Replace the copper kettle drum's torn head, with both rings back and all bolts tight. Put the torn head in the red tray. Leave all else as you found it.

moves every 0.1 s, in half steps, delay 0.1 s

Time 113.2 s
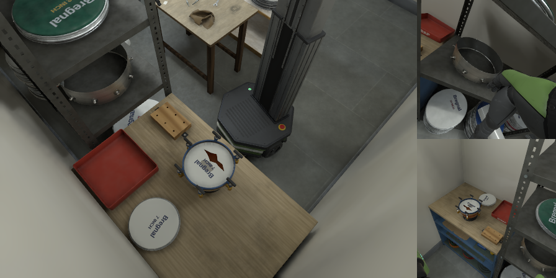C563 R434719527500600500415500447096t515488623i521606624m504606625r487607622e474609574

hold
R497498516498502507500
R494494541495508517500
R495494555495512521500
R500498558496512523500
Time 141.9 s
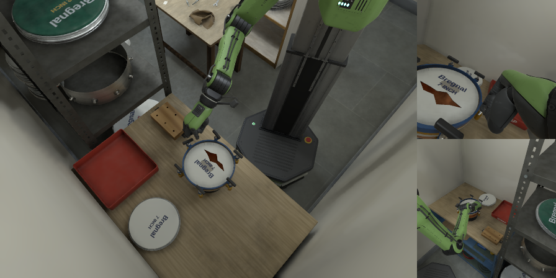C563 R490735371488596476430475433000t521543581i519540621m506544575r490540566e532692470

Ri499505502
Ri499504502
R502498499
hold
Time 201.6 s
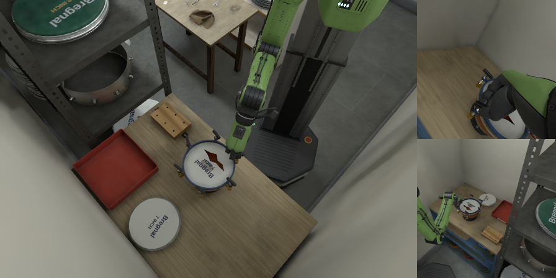C563 R529734355500600500456500410007t515535625i525555626m506558626r490540566e559702446

Rt502513496i498493498m499495498r500500497
Rt502511497r500500497
R500490500i498492497m500495498r500500497
R500476500r500500497
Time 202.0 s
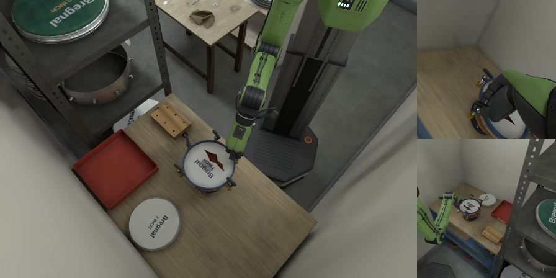C563 R529734355500600500456500410006t515536624i524556626m506558625r490541563e559702446

R499448498500502500500r500500497
R499424496
R493416505502508499500r500501497
R485428518504514499500
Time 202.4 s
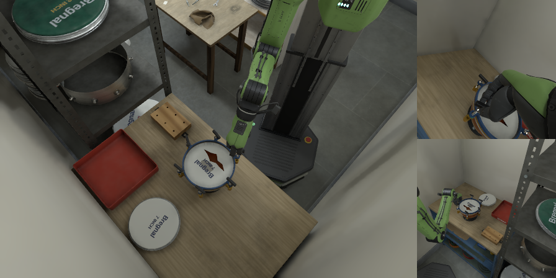C563 R529724355500600500455500411006t515536624i524555626m506557625r490541559e558701443

R469460533503522497500
R455492546505532496500i499493498r500501499
R447508553505536496500
R445508554504536499500
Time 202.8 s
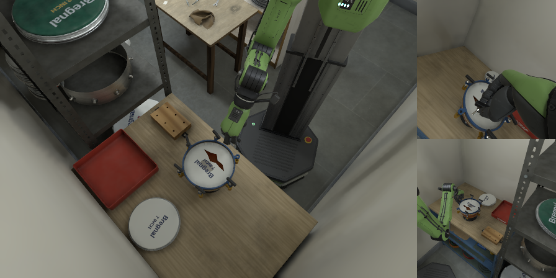C563 R523715361502600502441503419006t515536624i524555626m506557625r490542557e550700444

R446504552502536499500
R446500550503536501500
R446496550501536502500
R448496549499536503500
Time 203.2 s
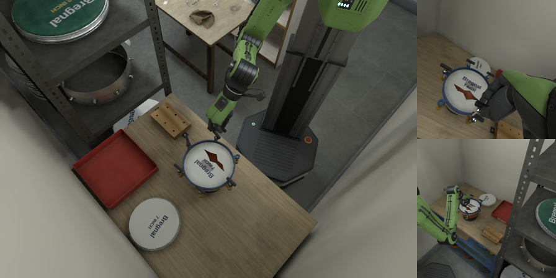C563 R512716373504600503422505438006t515536624i524555626m506557625r490542556e539697453

R450500548499536503500
R449506546499536503500
R449516542499538503500
R451526539500538500500
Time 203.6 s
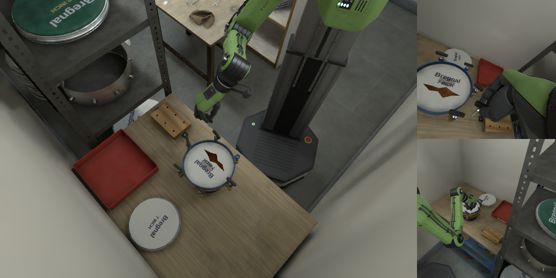C563 R501716383502600501408503461006t515536624i524555626m506557625r490542556e530693462

R451536539502536499500
R451546539502536499500
R452550543500536500500
R453550545500536500500
